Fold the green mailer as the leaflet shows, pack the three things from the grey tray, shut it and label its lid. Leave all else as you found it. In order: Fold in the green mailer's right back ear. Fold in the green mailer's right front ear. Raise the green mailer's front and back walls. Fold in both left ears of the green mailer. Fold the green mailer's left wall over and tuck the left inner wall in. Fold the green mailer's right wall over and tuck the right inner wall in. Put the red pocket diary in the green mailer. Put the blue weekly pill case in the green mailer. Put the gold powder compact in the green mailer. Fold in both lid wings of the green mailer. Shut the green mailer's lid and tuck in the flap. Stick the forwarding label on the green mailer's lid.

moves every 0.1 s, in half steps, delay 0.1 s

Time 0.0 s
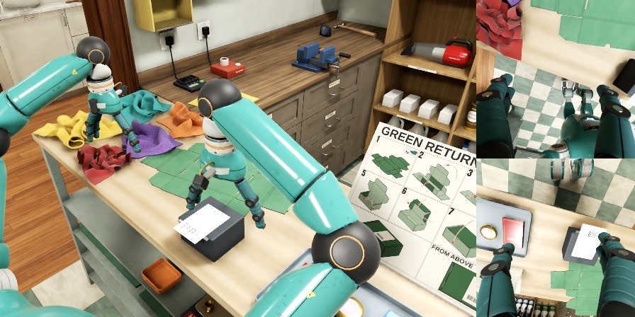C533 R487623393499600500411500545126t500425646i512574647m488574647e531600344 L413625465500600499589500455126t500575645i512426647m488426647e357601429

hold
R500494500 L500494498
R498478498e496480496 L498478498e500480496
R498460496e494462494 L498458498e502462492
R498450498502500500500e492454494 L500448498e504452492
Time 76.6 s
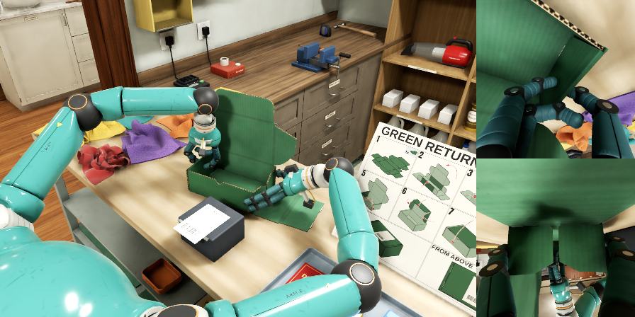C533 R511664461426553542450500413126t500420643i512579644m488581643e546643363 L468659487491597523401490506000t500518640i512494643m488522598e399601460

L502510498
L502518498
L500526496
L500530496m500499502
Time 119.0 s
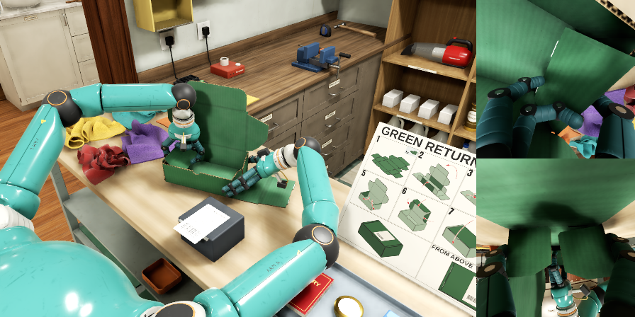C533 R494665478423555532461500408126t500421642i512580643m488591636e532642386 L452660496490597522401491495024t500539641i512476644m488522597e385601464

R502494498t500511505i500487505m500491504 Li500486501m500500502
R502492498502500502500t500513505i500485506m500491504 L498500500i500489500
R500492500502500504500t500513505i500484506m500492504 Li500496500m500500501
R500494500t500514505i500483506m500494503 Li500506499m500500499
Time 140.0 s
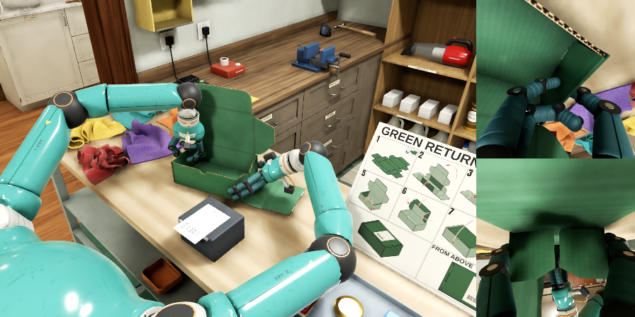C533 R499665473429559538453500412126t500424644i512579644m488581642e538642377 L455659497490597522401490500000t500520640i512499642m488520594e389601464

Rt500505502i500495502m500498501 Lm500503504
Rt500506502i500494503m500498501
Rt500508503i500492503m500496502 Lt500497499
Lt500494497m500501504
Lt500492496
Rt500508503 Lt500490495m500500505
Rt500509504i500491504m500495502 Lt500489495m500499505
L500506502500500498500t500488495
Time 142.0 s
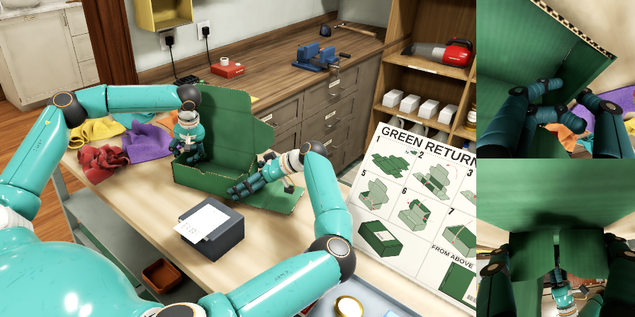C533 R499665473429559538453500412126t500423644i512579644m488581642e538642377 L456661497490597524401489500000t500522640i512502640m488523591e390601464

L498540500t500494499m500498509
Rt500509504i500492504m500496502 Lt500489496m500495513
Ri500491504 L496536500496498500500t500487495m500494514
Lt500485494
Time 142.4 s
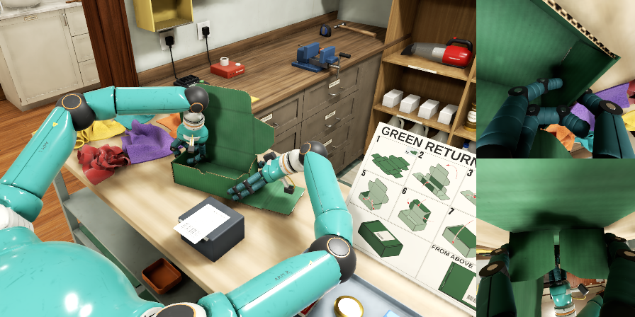C533 R499665473428559538453500412126t500424644i512579644m488580642e538642377 L456661497483596524401483499000t500523641i512502640m488524589e394602463

Rt500508503i500492503m500498501 Lt500483494
Rt500506502i500494502m500499500 Lt500481493m500494514
Rt500504502i500495502m500501500 L496534500498500498500
Ri500496502 L498530500498502492500
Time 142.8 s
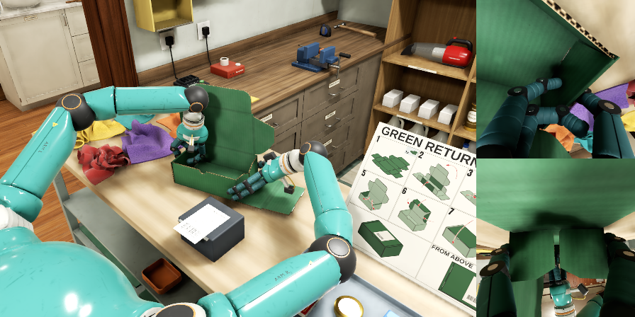C533 R499665473429559538453500412126t500423644i512579644m488581642e538642377 L456661497483596523401483499000t500521641i512501640m488523589e394602463

Rt500506502i500495502m500499501 L498524498496502486500
Rt500506502 L498518498496502482500
Rt500505502i500495502 L498516498496504482500t500496497m500499508
L498524498498504486500t500497497
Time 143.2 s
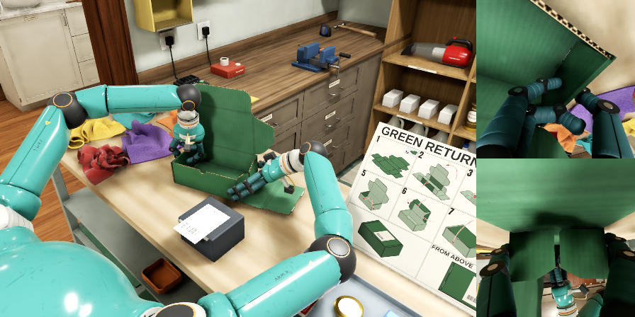C533 R499665473428559538453500412126t500424644i512579644m488582641e538642377 L456660497493597523400492501000t500521642i512501641m488521591e388602464

Rt500506503i500493503m500496502 L498534498t500498497
L498544498496500496500t500495497m500500507
L496550500t500491496
Rt500506502m500497501 L494548500496496506500t500486495i500504497m500497511e510512504
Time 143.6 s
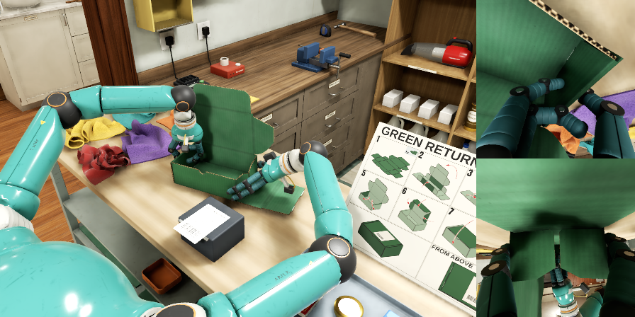C533 R499664473428558538453500412126t500423645i512579644m488581642e538642377 L457661497499597524400498503000t500525641i512505639m488522587e384602465

Rt500505502i500494503m500498501 L494548500496494514500e524512500
L496546500t500490498m500498510e518512502
Lt500484495m500497512
Ri500494502 L494542500496500500500t500482494m500495514
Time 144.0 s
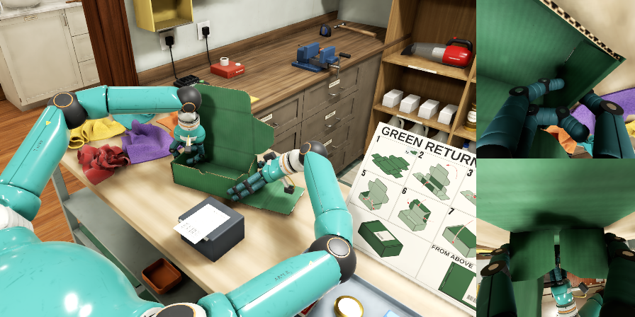C533 R499665473428559538453500412126t500423645i512580644m488582642e538642377 L457662497492597523400492500000t500524640i512504638m488522584e389602464

Rt500504502i500495502m500499501 Lm500495514
Rt500503501i500496501 Lm500495514
Rm500499500 Lm500495514
Rt500503501i500497501m500499500 Li500492506m500495514
Rt500504501i500496502m500498500 Li500482508
Rt500507503i500493503m500496502 Li500481508m500495514
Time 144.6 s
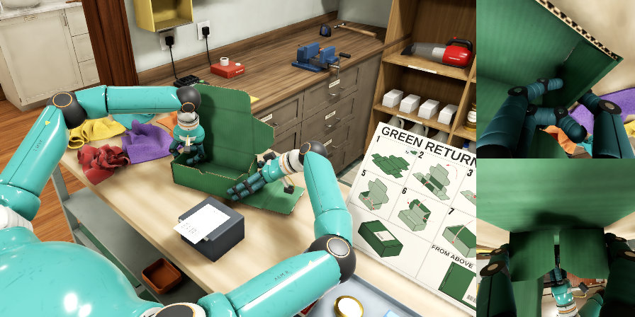C533 R499665473428559538453500412126t500423644i512579643m488582641e538642377 L456662497492597523400492501000t500522640i512502640m488519584e388602464

Rt500511504i500490504m500494503 Lt500485494i500482505m500495513
Rt500512504i500489504m500493503 Li500494501m500496512
Li500501499m500497511
Rt500510503m500495502 Li500504499m500498510
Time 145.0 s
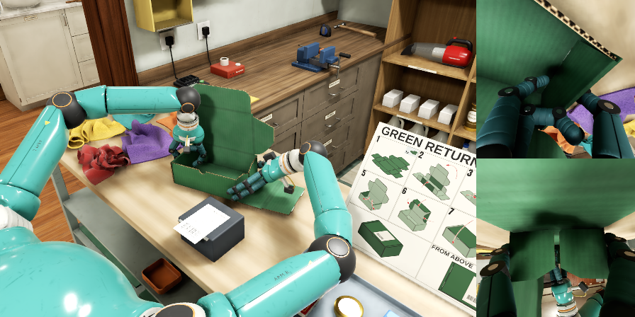C533 R499664473428559538453500412126t500425645i512579644m488580642e538642377 L456662497492597524400491500004t500520640i512482647m488516582e388602464

hold
Rt500509504 L502540498
hold
Rt500508504i500491504m500496502
Rt500508503m500497501
Rt500507503i500492503m500498501
Rt500505502i500494503m500499501 L502538498
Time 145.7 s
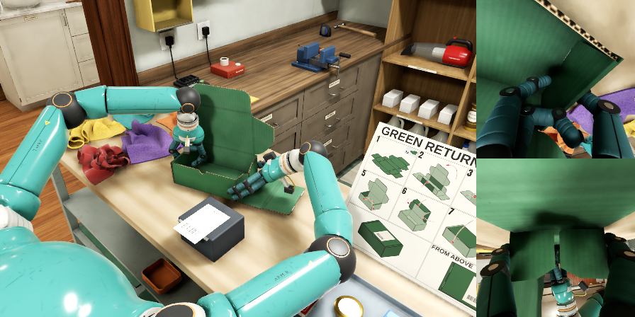C533 R499664473429559538453500412126t500424645i512579644m488581642e538642377 L456662497491597524400491500003t500520640i512485647m488515580e388602464

Rt500502501i500498501m500499501 L502528498
Rt500499500i500501500m500500499 L502516498
Rm500499500 L502504498
L502496498
Ri500499500 L504496500i500501500m500504504
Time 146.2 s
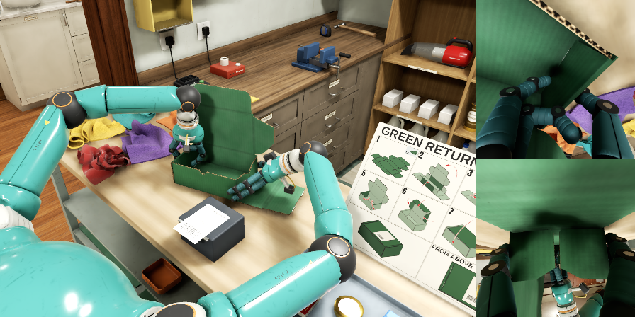C533 R499665473429559538453500412126t500421644i512581643m488581641e538642377 L455661497491597523400491501002t500519640i512485647m488515584e388601464

L504500500m500506500
Rt500503501 Lm500507499
Rt500504501 Lm500507498
Rt500505501 Lm500505501
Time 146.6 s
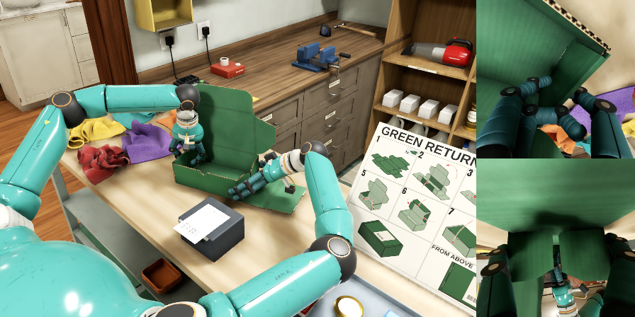C533 R500665473429559538453500412126t500420643i512581643m488583640e538642377 L455661497491597522400491500000t500514639i512486647m488520585e388601464

Rt500502501i500498501m500503499 Lm500502506
Rt500504502i500495502m500500501
Rt500508504i500492504m500495503 Lm500497513
Rt500513505i500490504m500490505 Li500501499m500495514
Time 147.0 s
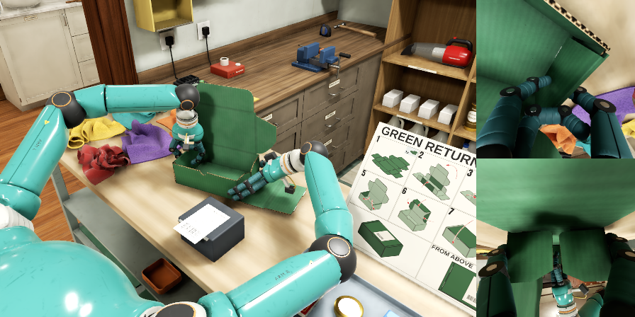C533 R500665473429559538453500412126t500420643i512580643m488586639e538642377 L455661497492597522400491500000t500514638i512485647m488524587e387601464

Rt500511504i500491503m500492503 Li500514495m500495514
Rt500508504i500493503m500494503 Li500519492m500494514
Ri500493503 Li500517493m500494514
Rt500511504i500491504m500494503 Li500515494m500493514
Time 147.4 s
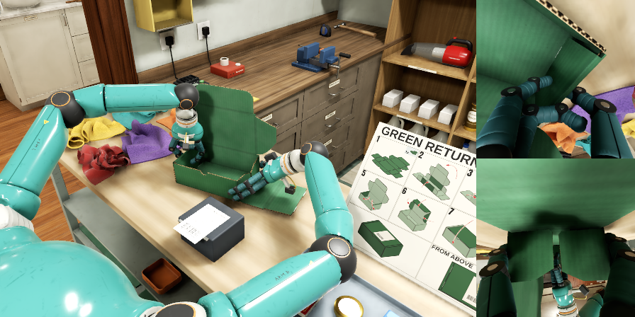C533 R500665473429559538452500412126t500422644i512579644m488583640e538642377 L455660497492597522400492500000t500513639i512488646m488524594e387601464

Rt500510503i500492503m500495502 Lt500492495i500513494m500493514
Rt500508503i500493503m500496502
Rt500506503
Rt500507503m500496502
hold
Rt500507503i500494503m500497502
hold
Rt500506503
Rt500505502i500495502
Rt500503501i500496501m500499500 L504508498
Ri500497501 L502506500
Rm500498501 L500504502
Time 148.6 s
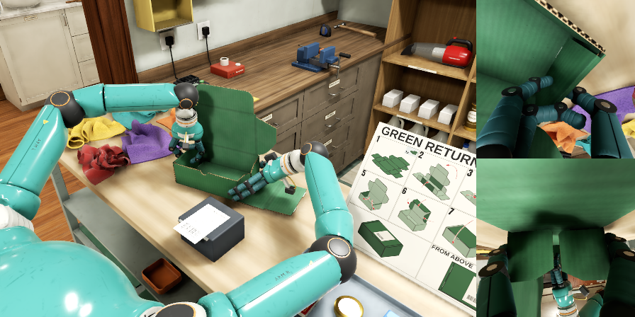C533 R500665473429559538452499412126t500422643i512579644m488584640e538642377 L455660497493597522400493500000t500513639i512488646m488524597e387601464

Rt500507503i500495502m500496502
Rt500511505i500491504m500493504 L502504500
hold
Rt500510504
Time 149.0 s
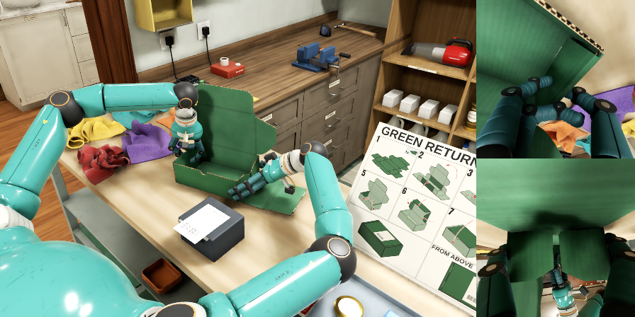C533 R500665473429559538452499412126t500422643i512579644m488583640e538642377 L455660497493597522400493500000t500513638i512487646m488523599e387601464

Rt500508503i500493503m500496502 Lm500498497
Rt500506502i500495502m500498501 Li500517492m500497496
Rt500504502i500496502 Lm500497496
Rt500503501i500496501m500499500 L502504498500500502500i500511495m500497499
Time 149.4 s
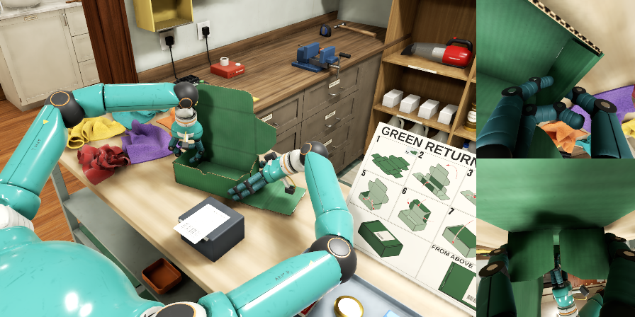C533 R500665473429559539452499412126t500423644i512579644m488583641e538642377 L455660497493597522400492500000t500513638i512492644m488522595e387601464

Rt500502501i500496501 Lm500498503
Ri500497501 Li499510496m500499508
Rt500504502i500496502 Li499510496
Rt500508504i500494503m500497502
Rt500509504i500493503m500496502 Li500511495m500501503
Li500513494m500501505
Rt500506502i500494502m500497501 Li500513493m500501506
Rm500498501 Li500513493m500500507
Li500513493m500498506
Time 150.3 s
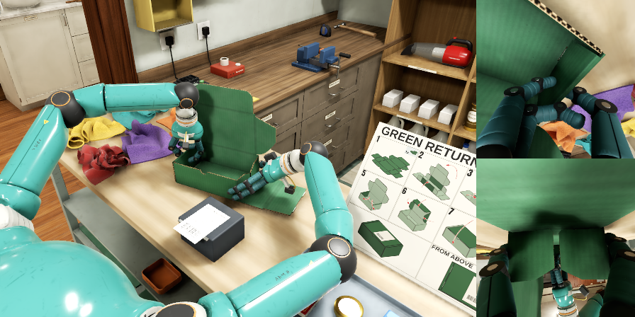C533 R499665473429559539452500412126t500423644i512579643m488582641e538642377 L455660497492597522400492500000t500514638i512493644m488524598e387601464

Rt500507503i500493503m500497502 L502508498m500496505
Rt500508503m500496502 L502520498
L502530498
Rt500507503m500497501 L502540498
Rm500498501 L502548498
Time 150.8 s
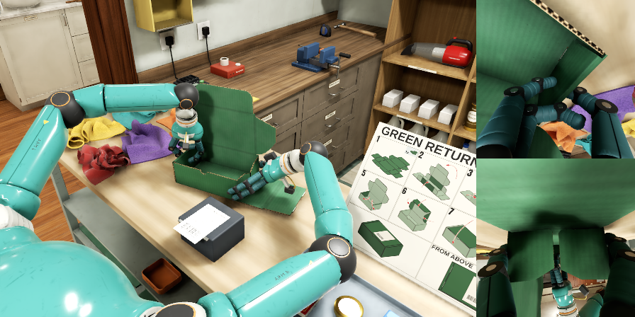C533 R499665473429559538452500412126t500423644i512579644m488582641e538642377 L455660497493597523400492500000t500514638i512494643m488523596e387601464

Ri500494503 Lm500498504
Rt500507503m500499501 L500544498m500496508
Rt500506503i500495502 Lm500495512
Rt500505503i500496502m500500501 Lm500493514
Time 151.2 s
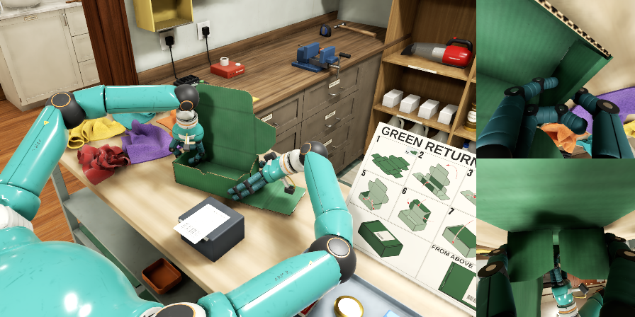C533 R499665473429559538452499412126t500422643i512579644m488582641e538642377 L456661497493597523400493500000t500516638i512496642m488523591e387602464

Rt500504502i500497501m500501500
Rt500504501i500498500m500501499
Rt500502501i500499500m500502499 L498542498i500487502
Rm500501499 Li500489501
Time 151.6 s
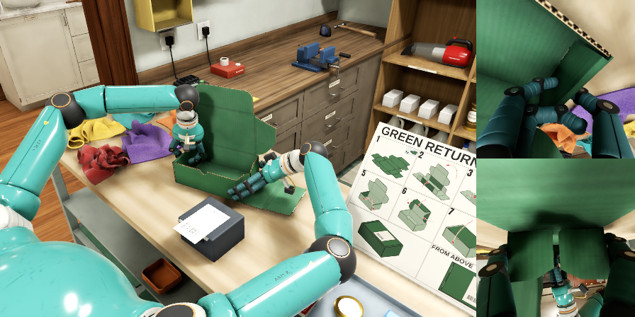C533 R499665473429559538452499412126t500422643i512579643m488584640e538642377 L456661497493597523400493500000t500516638i512495642m488523591e387602464

Rt500505502i500497502m500499500 Lm500493514
Rt500509504i500495503m500496502 Li500487501m500493514
Rt500509504i500494503 Li500492501
Li500495501m500493514
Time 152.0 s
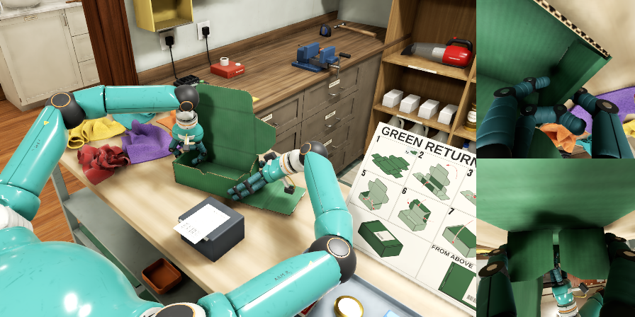C533 R499665473429559539452500412126t500422644i512579644m488583641e538642377 L455661498493597524400492500000t500514638i512481644m488522591e387602464

Rt500506503m500499501 Lm500494513
Rt500505502i500495502
Rt500504502i500497501m500500499
Rt500503501i500498500m500501499
hold
Ri500498501
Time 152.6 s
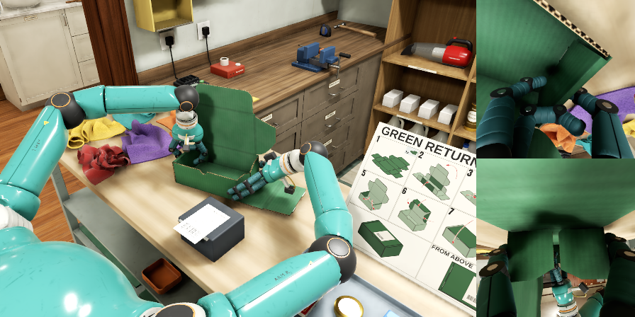C533 R499665473429559539452500412126t500421643i512579643m488583640e538642377 L455661498493597524400492500000t500514637i512478644m488521590e387602464

Rt500508503i500495502m500498501
Rt500512505i500492504m500494503 L502536498
L500524500496500506500
Rt500510504i500491504m500496502 L500510502496500510500
Rt500508503i500492503m500498501 L500498506498498510500
Rt500506502i500493502m500499500 L500490506498498508500i500501500m500502505
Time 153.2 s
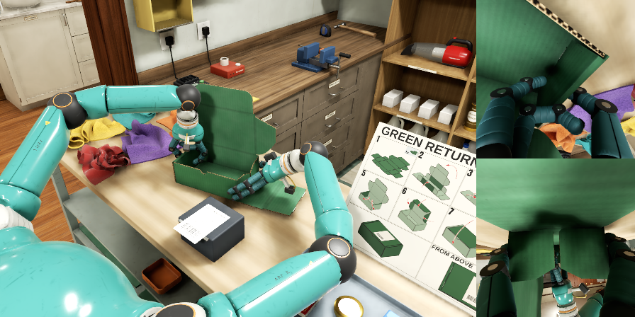C533 R500665473429559539452499412126t500424644i512579644m488581641e538642377 L455661497489597523401489500000t500513638i512478644m488520592e389602464

Rt500504502i500495502m500501500 L502492504m500504503e516492492
Lm500507499
L504498498500500500500m500507499
Rt500504502i500496502 Lm500501499
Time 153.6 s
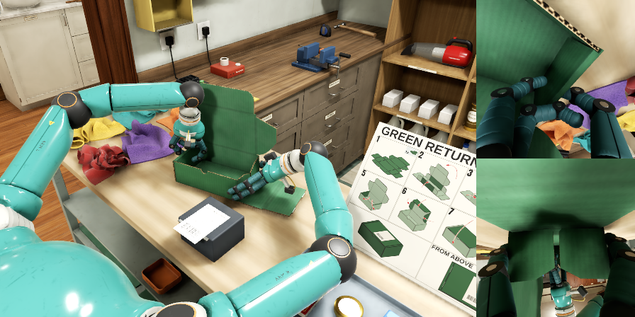C533 R500665473429559539452499412126t500423644i512579644m488583641e538642377 L454659499485596522401485499000t500509636i512479644m488523598e391601463

Rt500502501i500498501m500501499 Lt500515504i500500501m500497500
Rt500501501i500499501m500502499 Lt500517504
Rt500501500 Lt500516502i500500501
Ri500497502m500501500 Lt500509501i500500501
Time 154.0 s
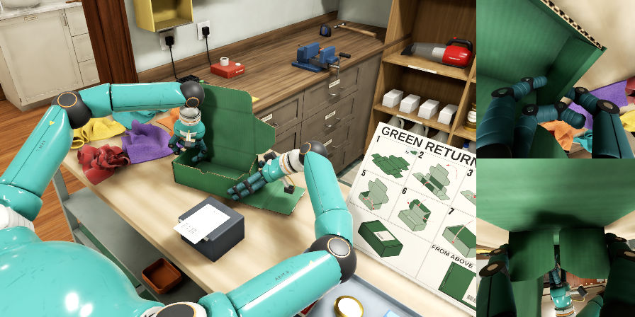C533 R499665473429558538452500412126t500422644i512580643m488584640e538642377 L455659498485596522401485499002t500520639i512479645m488523597e391601463

Ri500497501 Lt500500501i500500501m500499500
Rt500501501i500496501m500499500 Lt500497501i500500501
Ri500497501 Lt500496501
Rt500503501i500497501m500499500
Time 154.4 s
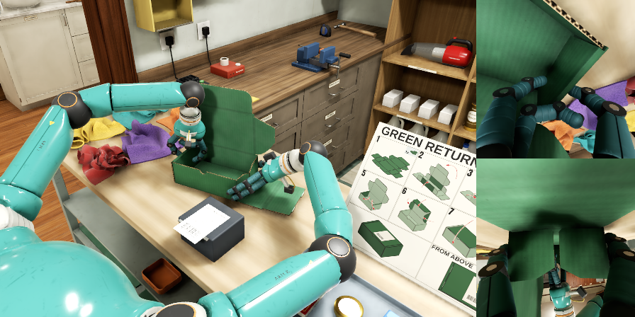C533 R499665473428559538453500412126t500422643i512579644m488585640e538642377 L455659498485596522401485499008t500525640i512479646m488522597e391601463

Rt500506502i500496502m500498501
Rt500506503i500494503m500497502 Lt500499500
Rt500506503i500492503m500496502
hold
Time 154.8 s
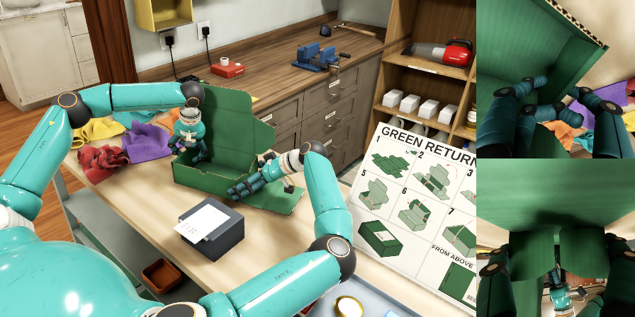C533 R499665473429559538453500412126t500423644i512580644m488583641e538642377 L455659498485596522401485499006t500523641i512479646m488522597e392601463

Rt500504501i500495502m500499500
Rt500503501i500496502m500501500 L500494500
Rt500502501 L502474500500500502500
Ri500495502 L506456500500502504500
Rt500501501i500496502 L508448500
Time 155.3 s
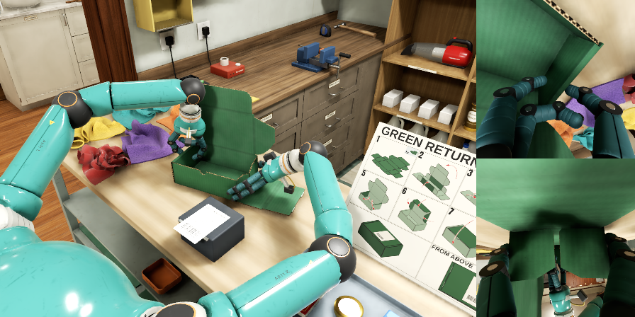C533 R499665473428559538453500412126t500423644i512580644m488584641e538642377 L455655498484596522401484499006t500523641i512479646m488522597e392600462

Rt500501500i500497501m500500499 L506448500500502504500
Rt500501500i500498501m500501499 L506448502
L510456500500510500500
Rt500502501i500496501m500500501 L520478494494536492500
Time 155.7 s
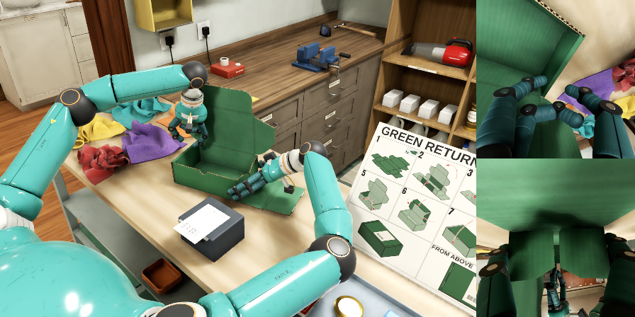C533 R499665473428559538453500412126t500422644i512580643m488584640e538642377 L457644499483596522402482502006t500523641i512479646m488522597e396597459

Rt500505502i500494502m500498501 L528498488488560484500e472500512
L532506488484568480500e468508516
L534506486484570480500e474518518
Rt500506503i500494503m500498501 L532506488486570480500e482522518
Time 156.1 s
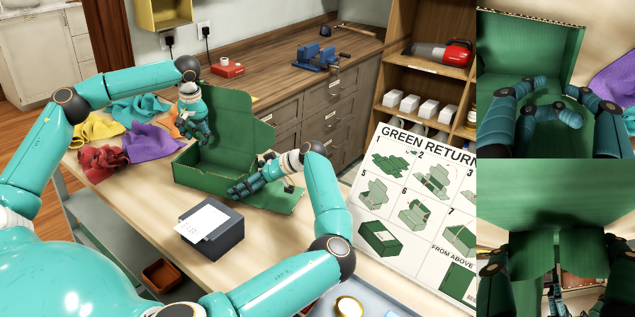C533 R499665473429559538453500412126t500423644i512579643m488583641e538642377 L463643496503599516410496543006t500523641i512479646m488522597e392597461

Rt500507503i500492504m500497502 L532506488486572480500e490528518
L534510488484572480500e502530514
Rt500505502i500493503m500498501 L532524490486566482500
Rt500503501i500495502m500499500 L524554494490548486500
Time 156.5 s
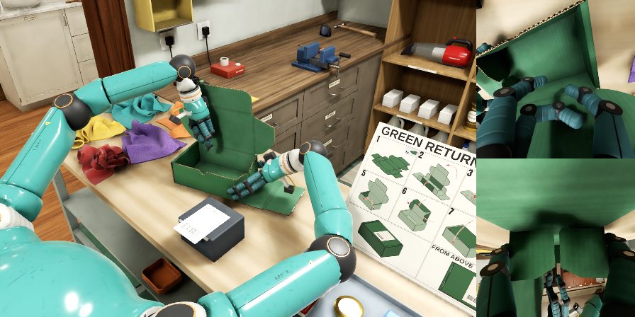C533 R499665473429559538453500412126t500424644i512579644m488582641e538642377 L471645493522598498444514582006t500523641i512479646m488522597e390603464

Rt500501500i500496501m500501499 L514584496494528492500
Rt500500501i500497501m500502499 L506598500496512496500
L502592500e488542516
Rt500502501i500496502 L500564500e490522508
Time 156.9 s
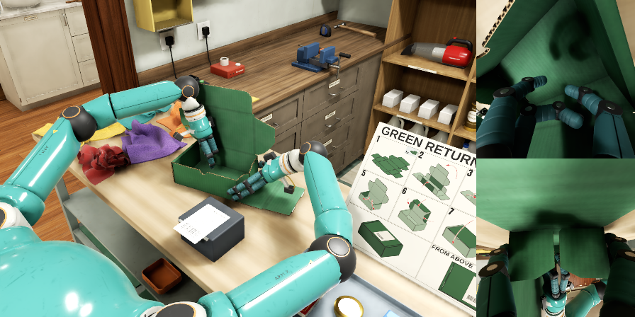C533 R499665473428559538453500412126t500422644i512579643m488583640e538642377 L474663492526596489462520590006t500523641i512479646m488522597e390613468

Rt500502501i500497502 L498538500
Rt500501500i500497501 L498524500
Ri500497501m500501500 L500526498t500499497
Ri500498501 L500526498t500501497i500500501
